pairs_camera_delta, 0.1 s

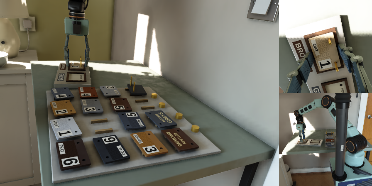R -276 -138 1016, -10 92 37, 97 0 25, 64. Base. Camera 319, 11 -92 -37

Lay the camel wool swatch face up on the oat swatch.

position x=+2 y=-8 z=-5 rotation rx=+0.1 ry=+0.0 rz=-0.2 grip=+6
